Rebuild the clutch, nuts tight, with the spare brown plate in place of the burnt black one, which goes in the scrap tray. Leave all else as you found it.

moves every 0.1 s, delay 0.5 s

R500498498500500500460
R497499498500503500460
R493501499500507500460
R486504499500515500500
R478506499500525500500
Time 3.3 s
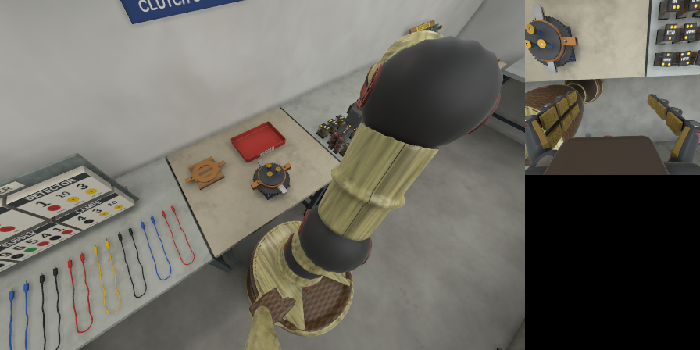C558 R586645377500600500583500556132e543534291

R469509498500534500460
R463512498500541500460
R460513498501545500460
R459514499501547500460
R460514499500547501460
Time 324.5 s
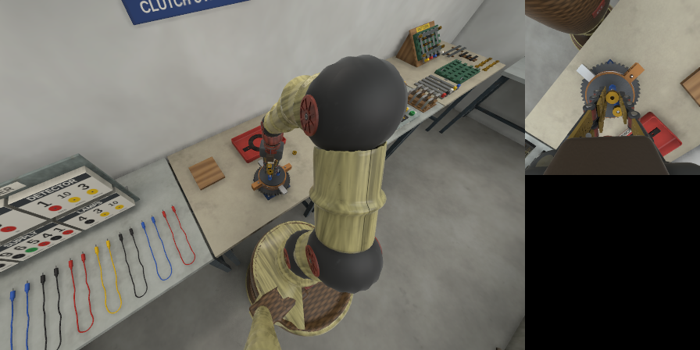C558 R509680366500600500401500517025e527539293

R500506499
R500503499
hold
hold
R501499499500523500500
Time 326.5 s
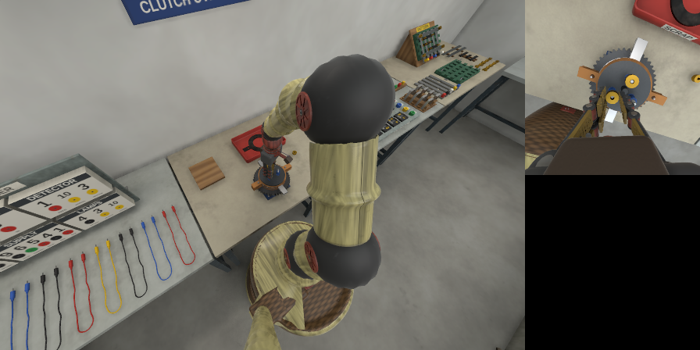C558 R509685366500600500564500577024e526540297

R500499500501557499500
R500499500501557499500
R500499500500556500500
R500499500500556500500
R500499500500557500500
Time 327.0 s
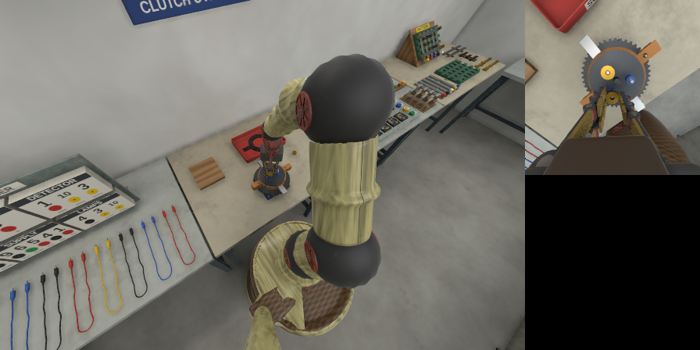C558 R509685366500600500596500473024e526540297

R500500500500557500500
R500500500500557499500
R500500500500556499500
R500500500500556500500
R500500500500553500500
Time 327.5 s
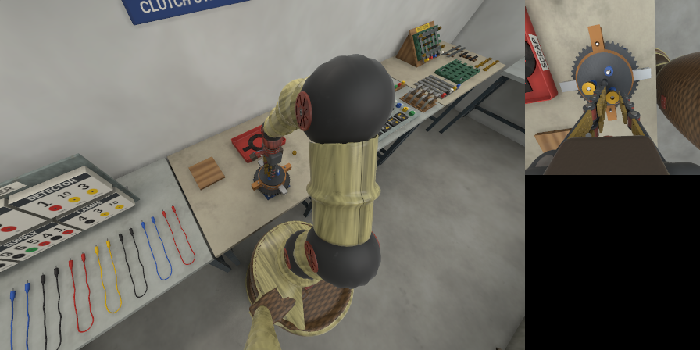C558 R509685366500600500525500403024e526540297

R500499500500534500500
hold
R500499499501502500500
hold
hold
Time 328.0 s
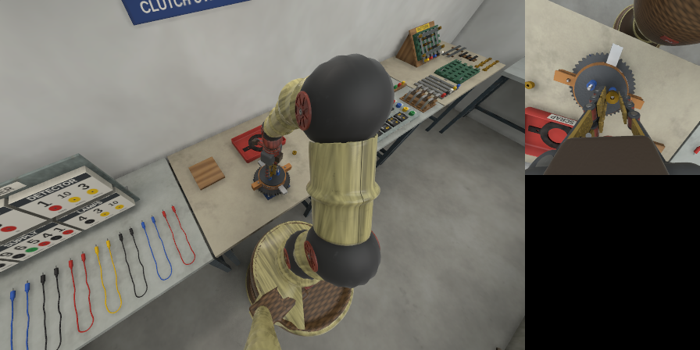C558 R509685367500600500430500428024e526540297

R500500500500498500510
R500500500500496500505
R500500500500491500500
R500500500500483500500
R500500499500467500500
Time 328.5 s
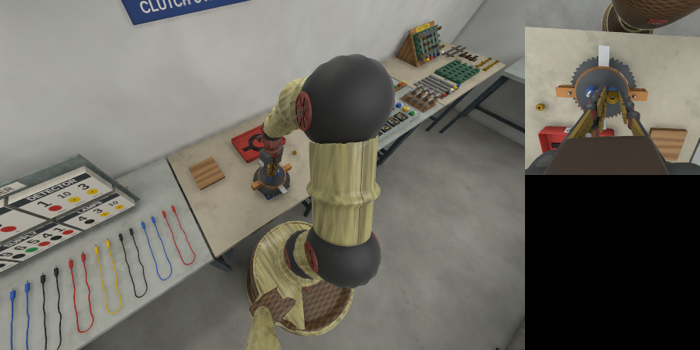C558 R509685366500600500422500437024e526540297

R500499499500452500500
R501498498500446501500
R501498499500445501500
R501498499500444501500
R501498499500444500500
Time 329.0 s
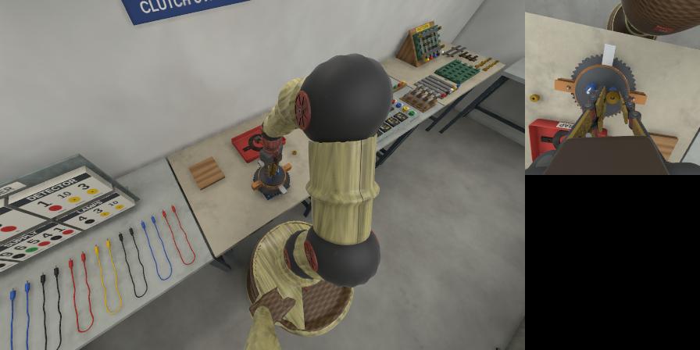C558 R509686367500600500436500423030e526540297

R501499499500445500500
R501499499500445501500
R501499499500444501500
R501498500500444500500
R500498500500445500500
